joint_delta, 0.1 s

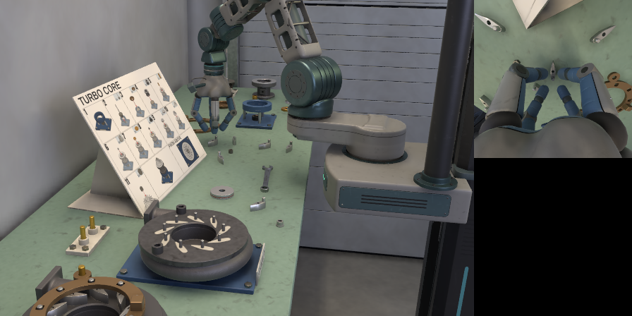R joints 7 31 23 109 -1 47 36, 522 -245 62, 0 1 -100, 30 -95 0, 32, tips 0 -26 158, 26 0 158, 0 25 158, -25 0 158. Torso joints 573. Base. Camera 160 1299 555, 17 -92 -35, -98 -19 1

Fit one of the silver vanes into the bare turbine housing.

R499500510504501485500500t500500500i500500500m500500500r500500500
